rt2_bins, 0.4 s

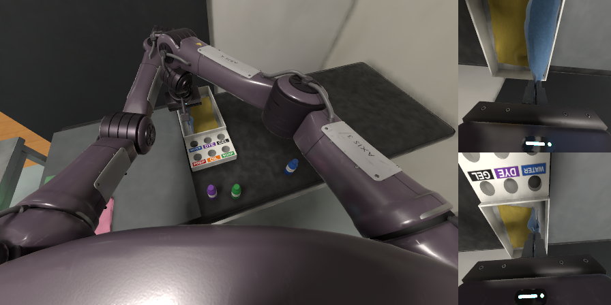R 592 169 154, 33 11 -94, -33 94 0, 3. L 772 235 153, 27 9 -96, -33 94 0, 3. Base. Camera 126 3 617, 52 0 -85, 1 -100 0

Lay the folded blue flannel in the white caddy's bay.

0 130 122 119 124 134 128 245 130 122 120 129 124 128 243 128 128 128
